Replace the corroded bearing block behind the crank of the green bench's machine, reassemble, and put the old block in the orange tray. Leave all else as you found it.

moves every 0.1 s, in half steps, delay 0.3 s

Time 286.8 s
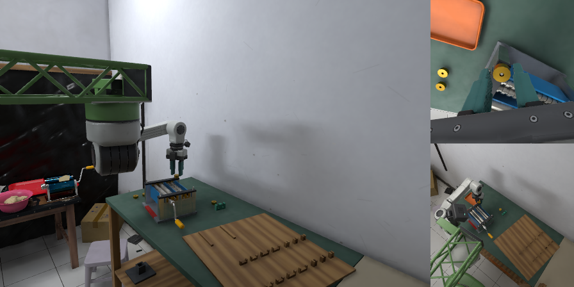C511 R457604563500600501595500470033e391559516

R570518482501392502500e552514516
R570530482500392500500e555526513
R570546482500392500500e556538508
R570554482500392500500e556544504
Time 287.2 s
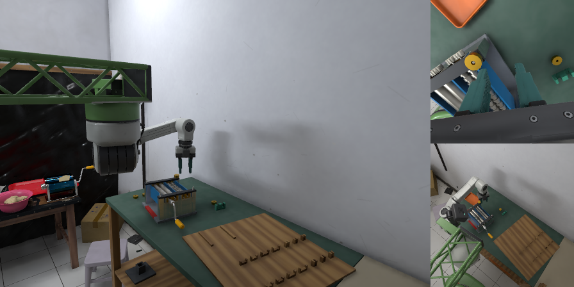C511 R470603559500600501592500538038e401561520

R573560483500392500500e560542503
R573560483500392500500
R570560482500392500500
R566560484500396500500
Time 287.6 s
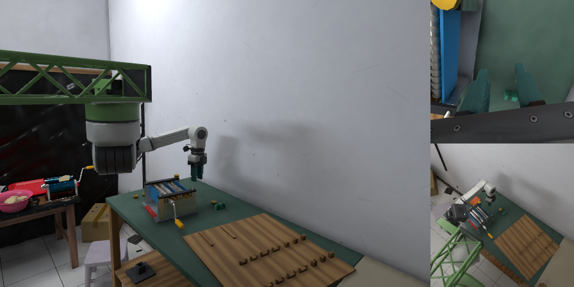C511 R486613556499600500537500593038e414569521

R552552486500418500500
R537540490502444499500
R518522496502472499500
R506508498500490500500
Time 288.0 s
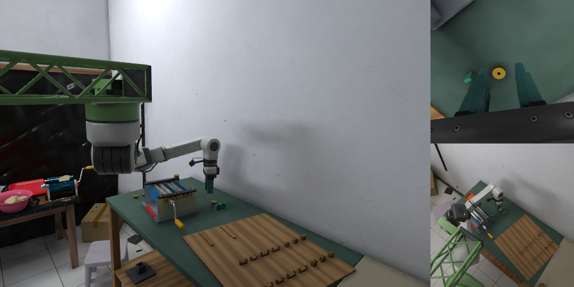C511 R500626552499600499463500593038e427579520

R500500500
hold
R500500500
R500510500501502497500e496502499
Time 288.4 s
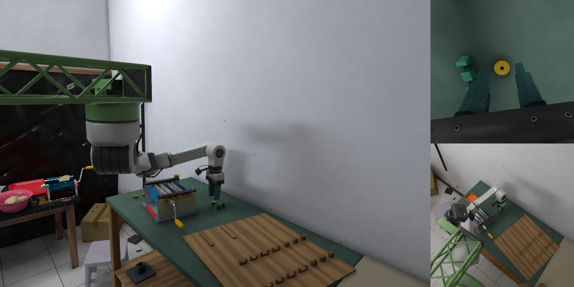C511 R504631552499600500446500584038e429581519

R500522500e493504498
R500528500
R502528499500502500500
R500524500
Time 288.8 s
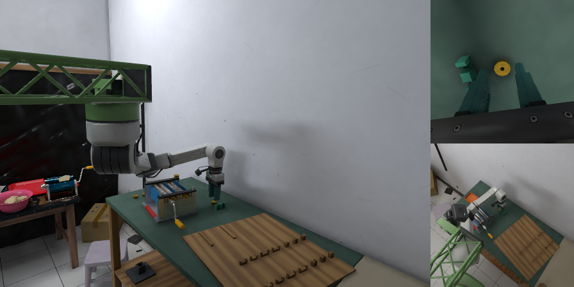C511 R504633552500600500447500585038e428581519

R500518500
R500510500
hold
hold
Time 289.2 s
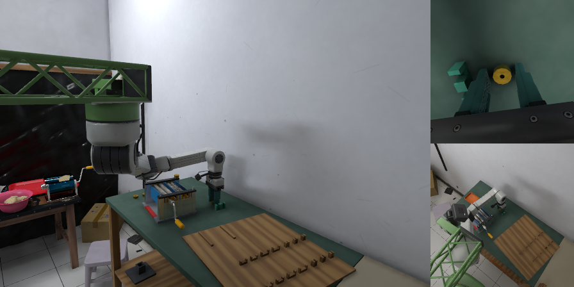C511 R504638552500600500447500585038e428584518

R500500500500500500462
hold
hold
hold
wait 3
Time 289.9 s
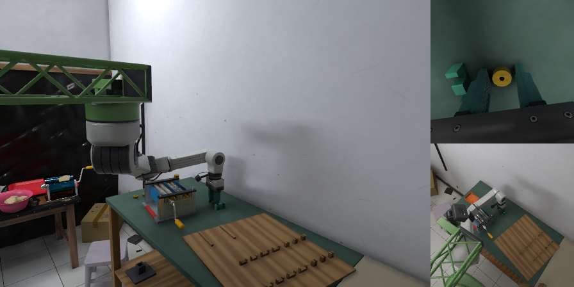C511 R504639552500600500448500585035e428584518

hold
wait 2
R499482498
R497464499500496500500
R494446494500480500500
